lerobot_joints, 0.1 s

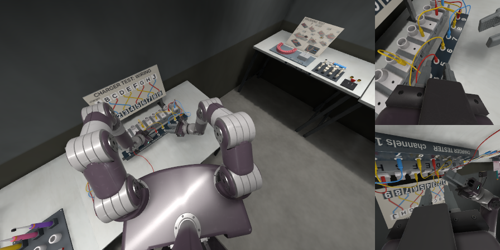R joints -8 45 61 66 -61 -64 -173, 464 48 154, 37 85 -38, -92 40 0, 32. L joints 15 47 47 93 -43 -54 -21, 472 173 113, 64 -40 -65, -65 -73 -20, 32. Torso joints 846. Base. Camera 11 -10 908, 52 -8 -85, -15 -99 0
{"right_j1.pos": -8.3, "right_j2.pos": 45.2, "right_j3.pos": 61.3, "right_j4.pos": 66.3, "right_j5.pos": -61.0, "right_j6.pos": -64.3, "right_j7.pos": -173.1, "right_grip.pos": 34, "left_j1.pos": 15.2, "left_j2.pos": 46.8, "left_j3.pos": 47.0, "left_j4.pos": 92.6, "left_j5.pos": -43.2, "left_j6.pos": -53.7, "left_j7.pos": -20.8, "left_grip.pos": 34, "t1.pos": 846.3, "forward.pos": 0.0, "left.pos": 0.0, "turn_left.pos": 0.0}

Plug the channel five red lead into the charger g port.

{"right_j1.pos": -8.3, "right_j2.pos": 45.2, "right_j3.pos": 61.3, "right_j4.pos": 66.3, "right_j5.pos": -61.0, "right_j6.pos": -64.3, "right_j7.pos": -173.1, "right_grip.pos": 34, "left_j1.pos": 14.9, "left_j2.pos": 47.3, "left_j3.pos": 45.4, "left_j4.pos": 94.9, "left_j5.pos": -41.6, "left_j6.pos": -54.8, "left_j7.pos": -3.9, "left_grip.pos": 34, "t1.pos": 846.3, "forward.pos": -0.2, "left.pos": 0.0, "turn_left.pos": 0.0}
